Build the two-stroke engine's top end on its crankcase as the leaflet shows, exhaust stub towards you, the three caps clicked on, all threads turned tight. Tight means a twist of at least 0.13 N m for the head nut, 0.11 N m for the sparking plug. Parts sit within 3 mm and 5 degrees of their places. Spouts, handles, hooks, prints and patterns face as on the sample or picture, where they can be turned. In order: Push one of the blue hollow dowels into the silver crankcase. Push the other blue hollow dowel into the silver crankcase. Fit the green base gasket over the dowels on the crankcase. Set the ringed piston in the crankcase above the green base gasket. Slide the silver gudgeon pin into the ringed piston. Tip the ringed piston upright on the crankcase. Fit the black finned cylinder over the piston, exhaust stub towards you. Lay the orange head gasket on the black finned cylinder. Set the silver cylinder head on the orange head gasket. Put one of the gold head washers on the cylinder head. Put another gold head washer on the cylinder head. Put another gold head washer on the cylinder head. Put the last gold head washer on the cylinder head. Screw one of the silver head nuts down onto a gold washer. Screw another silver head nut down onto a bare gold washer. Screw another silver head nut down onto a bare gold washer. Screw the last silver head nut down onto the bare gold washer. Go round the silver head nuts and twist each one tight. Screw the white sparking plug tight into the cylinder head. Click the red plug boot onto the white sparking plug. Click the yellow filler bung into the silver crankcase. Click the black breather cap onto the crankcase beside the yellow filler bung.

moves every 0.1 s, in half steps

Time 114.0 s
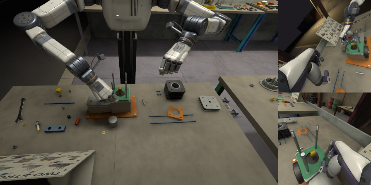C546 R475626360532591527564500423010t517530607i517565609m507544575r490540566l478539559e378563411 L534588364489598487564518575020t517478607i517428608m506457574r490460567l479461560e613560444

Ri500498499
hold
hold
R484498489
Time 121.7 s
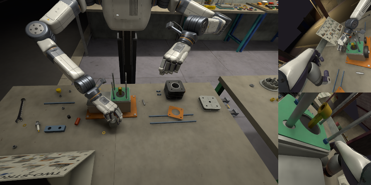C546 R474645340514595471589475461057t515511624i524583625m506583625r490540566l479539559e387571408 L534588364489598487564518575020t517478607i517428608m506457574r490460567l479461560e613560444

Rt500505500i500495500m500495500
Rt500504500i500495500m500495500
Rt500504500i500495500m500495500
Rt500504500i500495500m500495500
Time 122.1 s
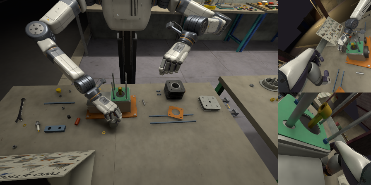C546 R474645340514595471589475461045t515516624i524576625m506576625r490540566l479539559e387571408 L534588364489598487564518575020t517478607i517428608m506457574r490460567l479461560e613560444

Rt500499500i500495500m501500500
Ri500498500m500501500
Rt500506499m500497499
Rt501513498i499497499m500494498r500500497l500500498
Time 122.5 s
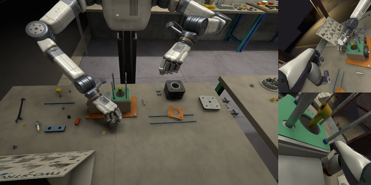C546 R474645340514595471589475461044t515515624i524573626m506575625r490540566l479539559e387571408 L534588364489598487564518575020t517478607i517428608m506457574r490460567l479461560e613560444

Rt501517498i499494499m500493499
Rt501515498m500493499r500500497l500500497
Ri499492499m500492499r500500497
Rm500491498r500500497l501500498
Rr500500497l501501498
R500496500
